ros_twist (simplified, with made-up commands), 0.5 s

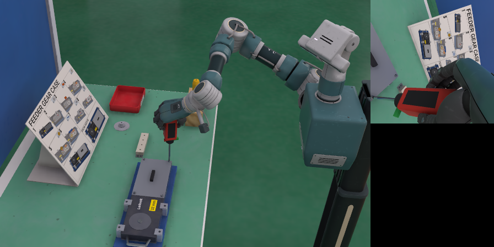R 548 -17 228, 13 -48 -87, 97 25 0, 37, tips 15 18 124, 21 68 125, 4 70 125, -13 72 121, -28 67 109. Base. Camera 387 1287 1236, 7 -79 -60, -99 -11 3

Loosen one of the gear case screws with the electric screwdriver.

twist: {linear: {x: 0.000, y: 0.001, z: 0.011}, angular: {x: 0.00, y: 0.00, z: 0.00}}
gripper: {position: 0.022}
thumb: {thumb_x: 0.000, thumb_y: 0.000, thumb_z: 0.000}
index: {index_x: 0.000, index_y: 0.000, index_z: 0.000}
middle: {middle_x: 0.000, middle_y: 0.000, middle_z: 0.000}
ring: {ring_x: 0.000, ring_y: 0.000, ring_z: 0.000}
little: {little_x: 0.000, little_y: 0.000, little_z: 0.000}
cmd_vel: {linear: {x: 0.000, y: 0.000}, angular: {z: 0.000}}
